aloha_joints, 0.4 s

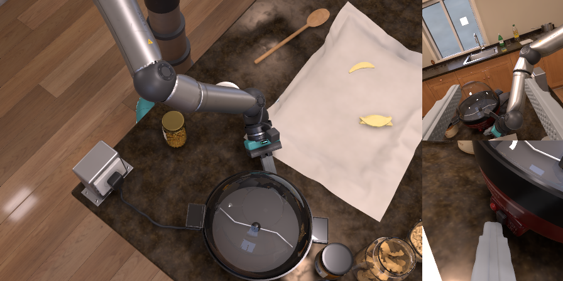R joints 71 29 -115 78 -163 69 119, 569 -236 15, 69 -44 -57, -52 -85 2, 0. L joints 44 47 -13 100 132 -76 119, 398 108 423, 3 -100 -7, -97 -1 -23, 80. Torso joints 378. Camera 674 -614 1101, -26 32 -91, 78 62 -1
[0.768, 0.826, -0.225, 1.741, 2.312, -1.320, 2.073, 1.00, 1.241, 0.508, -2.006, 1.359, -2.843, 1.211, 2.078, 0.00, 0.378]

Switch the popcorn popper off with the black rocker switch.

[0.768, 0.825, -0.226, 1.740, 2.312, -1.321, 2.073, 1.00, 1.242, 0.490, -1.996, 1.366, -2.837, 1.242, 2.073, 0.00, 0.378]
